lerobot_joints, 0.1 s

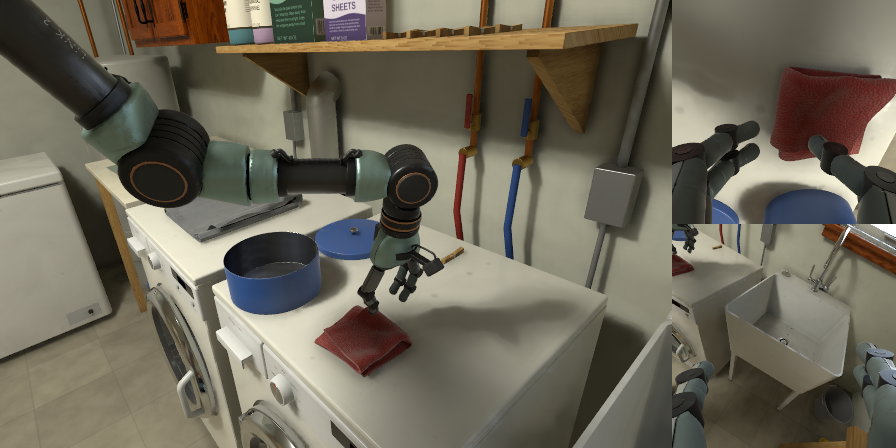R joints 27 28 77 77 -78 2, 640 -264 317, 44 72 -53, 89 -29 35, 126, tips 0 -75 146, 12 74 147, -12 74 147. L joints 19 23 65 13 -91 36, 471 458 75, -13 14 -98, -70 -71 -1, 44, tips 0 31 145, 12 -30 146, -12 -30 147. Torso joints 930. Camera 466 -114 492, -11 90 -43, 99 10 -6
{"right_j1.pos": 26.7, "right_j2.pos": 27.6, "right_j3.pos": 76.8, "right_j4.pos": 76.8, "right_j5.pos": -77.7, "right_j6.pos": 1.9, "right_grip.pos": 100, "right_thumb_x.pos": 0.0, "right_thumb_y.pos": -74.9, "right_thumb_z.pos": 145.6, "right_index_x.pos": 11.5, "right_index_y.pos": 73.6, "right_index_z.pos": 146.7, "right_middle_x.pos": -11.5, "right_middle_y.pos": 73.6, "right_middle_z.pos": 146.7, "left_j1.pos": 18.5, "left_j2.pos": 23.0, "left_j3.pos": 65.0, "left_j4.pos": 12.6, "left_j5.pos": -91.3, "left_j6.pos": 35.9, "left_grip.pos": 35, "left_thumb_x.pos": 0.0, "left_thumb_y.pos": 31.2, "left_thumb_z.pos": 145.2, "left_index_x.pos": 11.5, "left_index_y.pos": -30.2, "left_index_z.pos": 146.4, "left_middle_x.pos": -11.5, "left_middle_y.pos": -30.1, "left_middle_z.pos": 146.6, "t1.pos": 930.2}

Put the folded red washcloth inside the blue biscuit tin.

{"right_j1.pos": 26.5, "right_j2.pos": 27.6, "right_j3.pos": 77.2, "right_j4.pos": 76.8, "right_j5.pos": -77.6, "right_j6.pos": 2.1, "right_grip.pos": 100, "right_thumb_x.pos": 0.0, "right_thumb_y.pos": -74.9, "right_thumb_z.pos": 145.6, "right_index_x.pos": 11.5, "right_index_y.pos": 73.6, "right_index_z.pos": 146.8, "right_middle_x.pos": -11.5, "right_middle_y.pos": 73.6, "right_middle_z.pos": 146.8, "left_j1.pos": 8.3, "left_j2.pos": 29.0, "left_j3.pos": 78.7, "left_j4.pos": 26.2, "left_j5.pos": -87.7, "left_j6.pos": 39.8, "left_grip.pos": 35, "left_thumb_x.pos": 0.0, "left_thumb_y.pos": 31.2, "left_thumb_z.pos": 145.3, "left_index_x.pos": 11.5, "left_index_y.pos": -31.1, "left_index_z.pos": 146.3, "left_middle_x.pos": -11.5, "left_middle_y.pos": -29.9, "left_middle_z.pos": 146.6, "t1.pos": 930.2}
